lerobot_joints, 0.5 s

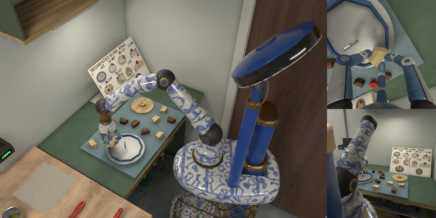R joints 30 43 40 87 -30 62 23, 575 -31 80, -2 1 -100, 100 -10 -2, 27, tips 0 -34 147, 13 8 146, -13 8 145. Torso joints 537. Base. Camera 161 1000 1380, 9 -70 -70, -99 -12 -1
{"j1.pos": 29.6, "j2.pos": 43.5, "j3.pos": 39.8, "j4.pos": 87.0, "j5.pos": -29.6, "j6.pos": 61.6, "j7.pos": 22.7, "grip.pos": 19, "thumb_x.pos": 0.0, "thumb_y.pos": -34.1, "thumb_z.pos": 146.7, "index_x.pos": 13.0, "index_y.pos": 8.3, "index_z.pos": 145.6, "middle_x.pos": -12.6, "middle_y.pos": 8.3, "middle_z.pos": 145.4, "t1.pos": 537.0, "forward.pos": 0.0, "left.pos": 0.0, "turn_left.pos": 0.0}

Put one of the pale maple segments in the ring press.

{"j1.pos": 30.2, "j2.pos": 44.7, "j3.pos": 38.7, "j4.pos": 88.8, "j5.pos": -30.2, "j6.pos": 57.7, "j7.pos": 23.1, "grip.pos": 9, "thumb_x.pos": 0.0, "thumb_y.pos": -28.7, "thumb_z.pos": 145.5, "index_x.pos": 13.4, "index_y.pos": 5.9, "index_z.pos": 145.2, "middle_x.pos": -13.1, "middle_y.pos": 5.8, "middle_z.pos": 145.1, "t1.pos": 537.0, "forward.pos": 0.1, "left.pos": -0.1, "turn_left.pos": 0.0}
